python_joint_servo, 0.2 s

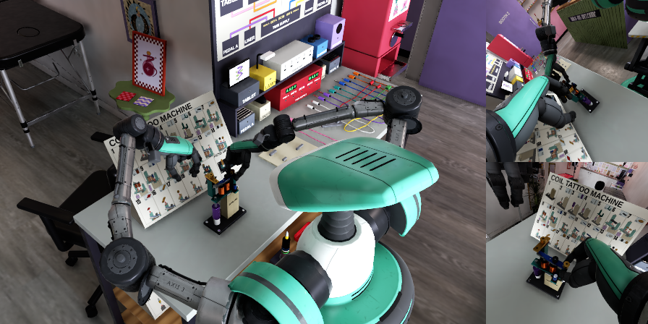R joints -35 112 41 127 82 -36 64, 467 -146 1062, 1 41 -91, 99 12 6, 5, tips 15 32 124, 16 59 126, 6 45 62, -10 43 56, -22 41 51. L joints 98 26 -69 72 122 -90 -55, 489 15 1156, -3 -7 -100, 32 94 -8, 26, tips 15 -26 124, 24 -67 126, 6 -67 125, -10 -40 66, -21 -39 59. Torso joints 276. Base. Camera -223 566 1950, 51 -56 -65, -74 -67 0
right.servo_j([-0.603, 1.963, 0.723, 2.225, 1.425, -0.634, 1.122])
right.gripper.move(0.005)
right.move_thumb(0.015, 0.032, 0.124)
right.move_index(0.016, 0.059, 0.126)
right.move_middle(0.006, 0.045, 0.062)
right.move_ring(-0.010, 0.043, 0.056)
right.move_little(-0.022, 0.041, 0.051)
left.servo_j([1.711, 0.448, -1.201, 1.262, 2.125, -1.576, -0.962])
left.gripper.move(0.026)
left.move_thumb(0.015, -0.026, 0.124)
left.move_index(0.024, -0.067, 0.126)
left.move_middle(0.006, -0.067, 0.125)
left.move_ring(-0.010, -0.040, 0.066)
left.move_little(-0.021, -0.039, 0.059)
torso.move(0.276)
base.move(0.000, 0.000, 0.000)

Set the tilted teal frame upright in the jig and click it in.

right.servo_j([-0.601, 1.963, 0.724, 2.224, 1.430, -0.636, 1.118])
right.gripper.move(0.006)
left.servo_j([1.711, 0.449, -1.201, 1.264, 2.125, -1.575, -0.961])
left.gripper.move(0.027)
left.move_middle(0.006, -0.068, 0.126)
left.move_ring(-0.010, -0.040, 0.065)
